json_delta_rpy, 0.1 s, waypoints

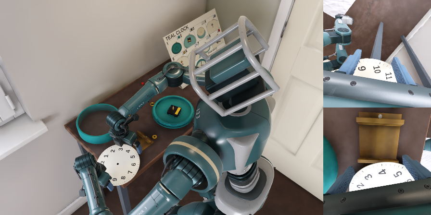R 407 128 34, -3 -18 -98, -99 -10 5, 110. L 387 318 0, -3 -18 -98, 99 10 -5, 70. Base. Camera -155 643 1093, 40 -55 -74, -81 -58 -1

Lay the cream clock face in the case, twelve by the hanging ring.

{"right": {"position": {"x": -0.7, "y": 3.9, "z": -1.8}, "rotation": {"roll": 0.2, "pitch": -0.1, "yaw": 0.2}}, "left": {"position": {"x": 0.8, "y": -4.4, "z": -1.7}, "rotation": {"roll": 0.1, "pitch": -0.1, "yaw": 0.0}}, "base": {"forward": 0.2, "left": 0.5, "turn_left": 0.0}}
